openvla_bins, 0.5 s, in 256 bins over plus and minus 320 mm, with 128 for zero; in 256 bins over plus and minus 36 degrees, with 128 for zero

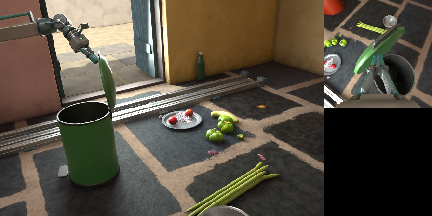R -298 -215 1365, 67 74 -9, -51 38 -77, 0. Base. Camera 923, -6 -91 -41

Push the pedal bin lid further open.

135 126 129 130 127 130 0 128 128 128
